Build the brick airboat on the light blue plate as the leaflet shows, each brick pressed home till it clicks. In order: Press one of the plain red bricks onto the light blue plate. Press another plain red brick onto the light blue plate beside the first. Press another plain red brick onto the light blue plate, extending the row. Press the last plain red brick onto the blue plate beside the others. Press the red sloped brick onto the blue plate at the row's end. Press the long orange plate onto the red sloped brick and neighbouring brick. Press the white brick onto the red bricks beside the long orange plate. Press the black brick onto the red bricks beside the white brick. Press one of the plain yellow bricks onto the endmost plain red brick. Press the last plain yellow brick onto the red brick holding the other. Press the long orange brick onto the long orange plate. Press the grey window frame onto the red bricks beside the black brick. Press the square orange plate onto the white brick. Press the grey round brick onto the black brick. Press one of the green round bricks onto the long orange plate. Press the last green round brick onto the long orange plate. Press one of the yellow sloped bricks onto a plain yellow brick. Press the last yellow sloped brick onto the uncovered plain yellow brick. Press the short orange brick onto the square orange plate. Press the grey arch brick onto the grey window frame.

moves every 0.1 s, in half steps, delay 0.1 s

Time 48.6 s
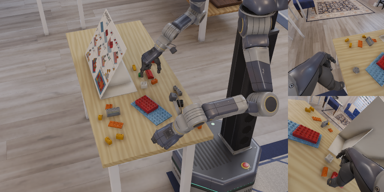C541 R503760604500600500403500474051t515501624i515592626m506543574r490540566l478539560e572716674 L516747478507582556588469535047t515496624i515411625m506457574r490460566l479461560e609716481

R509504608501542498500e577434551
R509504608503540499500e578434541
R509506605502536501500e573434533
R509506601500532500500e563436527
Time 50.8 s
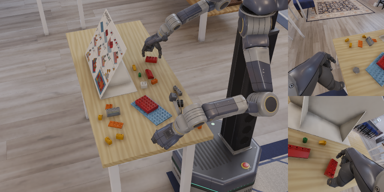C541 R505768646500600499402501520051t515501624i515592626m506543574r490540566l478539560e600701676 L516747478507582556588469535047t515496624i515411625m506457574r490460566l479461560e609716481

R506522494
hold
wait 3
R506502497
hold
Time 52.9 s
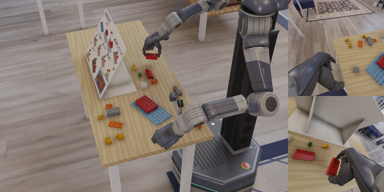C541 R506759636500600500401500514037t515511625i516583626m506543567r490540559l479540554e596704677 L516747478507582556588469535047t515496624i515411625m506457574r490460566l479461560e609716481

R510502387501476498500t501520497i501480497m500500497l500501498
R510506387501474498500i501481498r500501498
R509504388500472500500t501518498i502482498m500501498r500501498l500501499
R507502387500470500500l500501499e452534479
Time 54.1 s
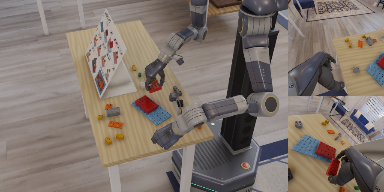C541 R508759564501600501413501451039t515511624i515584625m506545562r490543556l478541551e568732638 L516747478507582556588469535047t515496624i515411625m506457574r490460566l479461560e609716481

R506502394499478502500
R505502400497482501500
R505508416498486499500
R503514440500490500500
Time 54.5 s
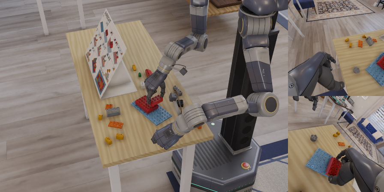C541 R509759543501600500421501439039t515511624i515584625m506545562r490543556l478541551e566733620 L516748478507582556588469535047t515496624i515411625m506457574r490460566l479461560e609716481

R504514463
R503510486
R503504495
hold
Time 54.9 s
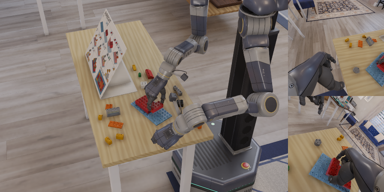C541 R509761539500600500422500437039t515511624i515584625m506545562r490543556l478541551e566733617 L516747478507582556588469535047t515496624i515411625m506457574r490460566l479461560e609716481

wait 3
R500502500
hold
hold
R501504498
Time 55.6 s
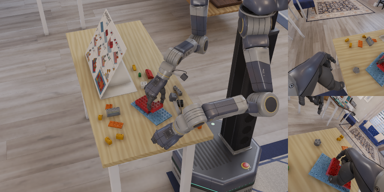C541 R509761539500600500422500437039t515511624i515584625m506545562r490543556l478541551e566733617 L516747478507582556588469535047t515496624i515411625m506457574r490460566l479461560e609716481

hold
R501506498500498500500
R502514496
R504524497499498497500
R504528497
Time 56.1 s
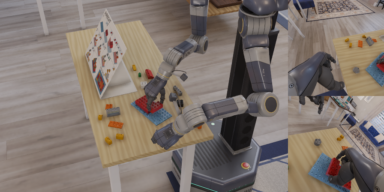C541 R509763539500600500423500436039t515511624i515584625m506545562r490543556l478541551e566733618 L516747478507582556588469535047t515496624i515411625m506457574r490460566l479461560e609716481

R501526498
R500520500
R500512500
R500508500
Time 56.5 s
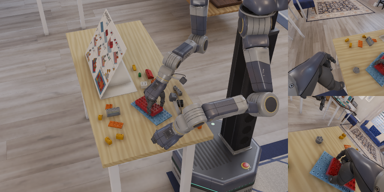C541 R508767539501600500423501436039t515511624i515584625m506545562r490543556l478541551e566733619 L516747478507582556588469535047t515496624i515411625m506457574r490460566l479461560e609716481

R500506500
R503506499
R503508499
R504510497
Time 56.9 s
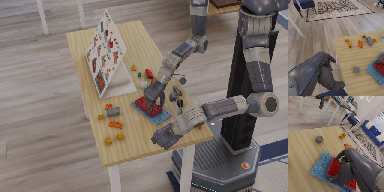C541 R508768539501600499423501436039t515511624i515584625m506545562r490543556l478541551e566733619 L516747478507582556588469535047t515496624i515411625m506457574r490460566l479461560e609716481

hold
R503510499
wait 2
R503508499t500510499i501490499
R503506499t499500500i500499500
Rt500498500i500501500
R503502499t500497500i500502500
Rt500497500i500503500
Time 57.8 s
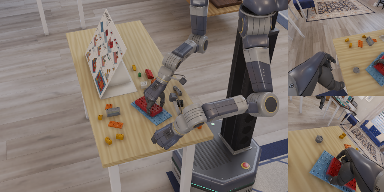C541 R508768539501600500423501436042t515508624i515586625m506545562r490543556l478541551e566733620 L516748478507582556588469535047t515496624i515411625m506457574r490460566l479461560e609716481

R502498496t500496500i500504500m500499503r500499502l500499502
R504484497i500502500m500499506r501496503l501498503
R506470501r500499505l501498505
R522478514m500500506r500499503
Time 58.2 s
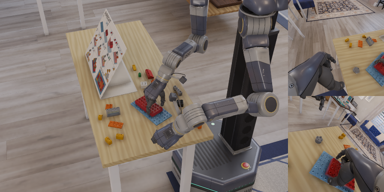C541 R509764540501600499423501436047t515505624i515589625m506544568r490540559l478539554e566733619 L516747478507582556588469535047t515496624i515411625m506457574r490460566l479461560e609716481

R537496525502500501500m500500506r500501505
R537504527l500500502
R531508522501500503500r500501503
R519512511m500500501r500500502l500500502
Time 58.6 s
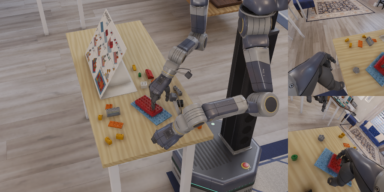C541 R515764545500600500423500436047t515505624i515589625m506544573r490541564l478539557e566733628 L516747478507582556588469535047t515496624i515411625m506457574r490460566l479461560e609716481

R509516500
R504524497l501500502
R503528499r500499501
R503536504
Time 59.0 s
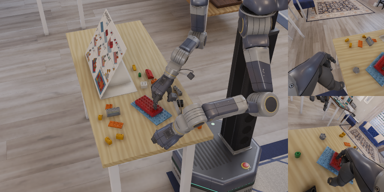C541 R516766545498600498423498436046t515505624i514588625m506544574r490541565l479539560e566733630 L516747478507582556588469535047t515496624i515411625m506457574r490460566l479461560e609716481

R503540504
R502540505i501502501
R504536505
R504526505
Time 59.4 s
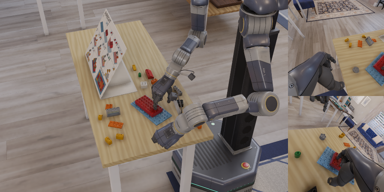C541 R517766545496600496423494436046t515505624i513588625m506544574r490540566l479539560e566733632 L517747478507582556589469535047t515496624i515411625m506457574r490460566l479461560e609716481

R503516504i502502501
R501506503i503501501
R502500501
R503494499
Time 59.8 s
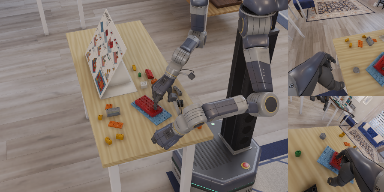C541 R517766546498600499423498436048t515505624i516590626m506544574r490540566l479539560e566733631 L516748478507582556588469535047t515496624i515411625m506457574r490460566l479461560e609716481

R503488499
Ri499499500
hold
R502502496i499499499
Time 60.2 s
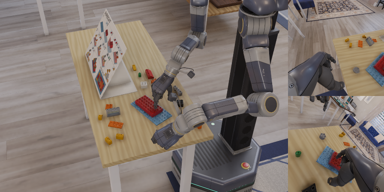C541 R517764546500600500423500436047t515505624i516590626m506544574r490540566l479539560e566733630 L516747478507582556588469535047t515496624i515411625m506457574r490460566l479461560e609716481

hold
R502500501t500496500i499503500
R498490517
R494480536
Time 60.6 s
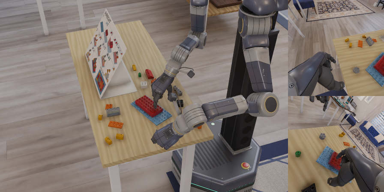C541 R516763548500600500423500436051t515502624i515592626m506544574r490540566l479539560e566733631 L516747478507582556588469535047t515496624i515411625m506457574r490460566l479461560e609716481

R488486564i500501500
R481498588e510482603
R480502599
R479502600
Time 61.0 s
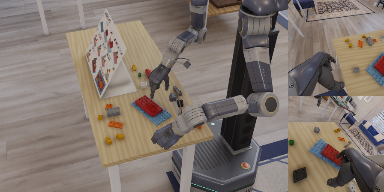C541 R512760566500600500423500436052t515501624i515593626m506544574r490540566l479539560e568731646 L516747478507582556588469535047t515496624i515411625m506457574r490460566l479461560e609716481

R481504601501500498500
R483504598501498498500e533450602
R484504592500488500500e526442599
R485504581500478500500e514438595
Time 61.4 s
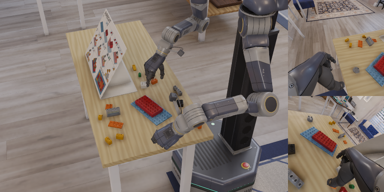C541 R508761588500600500426500433052t515501624i515593626m506544574r490540566l479539560e573722664 L516747478507582556588469535047t515496624i515411625m506457574r490460566l479461560e609716481

R489504562500464500500
R494504545502450501500
R496504532502444501500
R496502528501442498500
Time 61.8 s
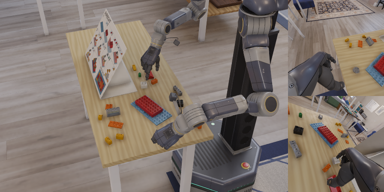C541 R505761600500600500452500412052t515501624i515593626m506544574r490540566l479539560e566711679 L516747478507582556588469535047t515496624i515411625m506457574r490460566l479461560e609716481

R495502527501442498500e441432557
R495502527500444500500e466460529
R498502529498444499500e480480512
R499502531498442499500e487498499
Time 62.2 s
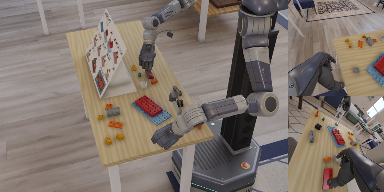C541 R503761607500600500493500400052t515501624i515593626m506544574r490540566l479539560e555703686 L516747478507582556588469535047t515496624i515411625m506457574r490460566l479461560e609716481

R497508530500446500500e484502496
R498512529501454498500e485504494
R499508518501474498500e493504496
R503504504500490500500
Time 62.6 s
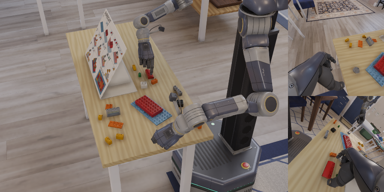C541 R502762613500600500525500403052t515501624i515593626m506544574r490540566l479539560e550704684 L516748478507582556588469535047t515496624i515411625m506457574r490460566l479461560e609716481

hold
hold
hold
hold
R502520496
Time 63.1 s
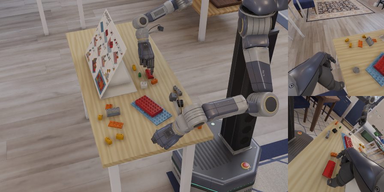C541 R502762613500600500526500403052t515501624i515593626m506544574r490540566l479539560e550704684 L516747478507582556588469535047t515496624i515411625m506457574r490460566l479461560e609717481

R500536496
R502538496
R504532497
R504520497
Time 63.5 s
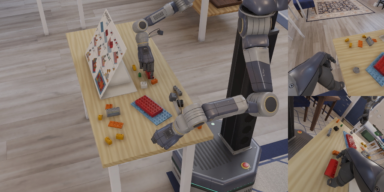C541 R502770613500600500526500403052t515501624i515593626m506544574r490540566l479539560e551707682 L516747478507582556588469535047t515496624i515411625m506457574r490460566l479461560e609717481

R501508498502502501500
hold
R504500497
Rt500504500i500497500
Rt500512500i500490500
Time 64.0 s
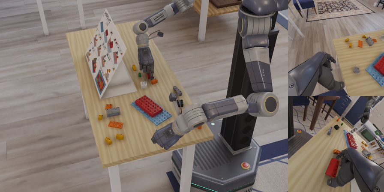C541 R501770613499600500525500403051t515502624i515592626m506544574r490540566l479539560e551707682 L516747478507582556588469535047t515496624i515411625m506457574r490460566l479461560e609717481

Rt500512500i500490500
Rt500501500i500501500
Rt501508500i501492500m500500499r500500499l500500499
Rt501520498i502479498m500500497r500500497l500500497
Rt502532494i503468494
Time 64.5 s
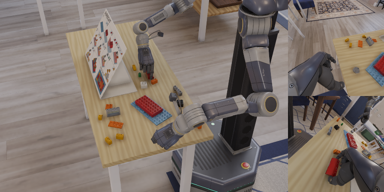C541 R501770613499600500525500403039t515510625i515585626m506544573r490540565l479539559e551707682 L516747478507582556588469535047t515496624i515411625m506457574r490460566l479461560e609717481

Ri503470495m500500497r500500497l501500497
R504496497t503532493i503469494m500500497r500500497l501501497
R504476497t502530494i502471494m500500497
R504456493501506498500t502527495i502473495m500500497r500500497l500500498
